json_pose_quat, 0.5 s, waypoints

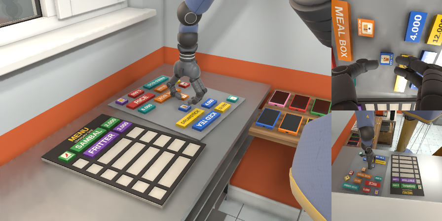R 68 -921 49, 1 0 -100, -64 77 0, 38, tips 0 -31 159, 15 30 160, -15 29 160. Base. Camera 494 177 661, -26 -83 -49, -95 30 0
{"arm": {"position": [0.068, -0.921, 0.049], "rotation": [0.004, -0.342, 0.940, -0.001], "gripper": 0.038, "thumb": [0.000, -0.031, 0.159], "index": [0.015, 0.030, 0.160], "middle": [-0.015, 0.029, 0.160]}, "base": [0.000, 0.000, 0.000]}

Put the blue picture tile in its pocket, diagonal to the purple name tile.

{"arm": {"position": [0.068, -0.920, 0.020], "gripper": 0.037, "index": [0.015, 0.029, 0.160]}}
